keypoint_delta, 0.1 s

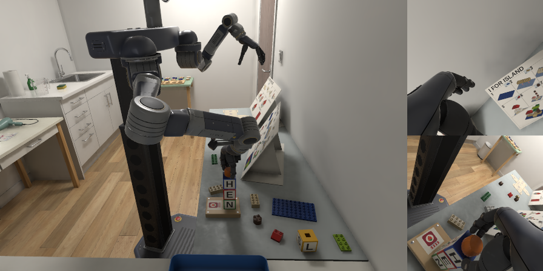R 67 504 755, 0 100 0, -29 0 96, 45, tips 15 17 124, 24 76 126, 6 77 125, -10 41 62, -22 39 57. L 238 206 1315, 0 100 0, -95 0 30, 96, tips 15 12 123, 21 -106 124, 4 -106 125, -13 -107 122, -28 -104 102. Base. Camera 688, -2 42 91, 100 6 0

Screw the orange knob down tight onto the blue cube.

R500500501528499511470499488t500500500i500500500m500500500r500500502l501500501 L499500500501500500501500500 B500500500
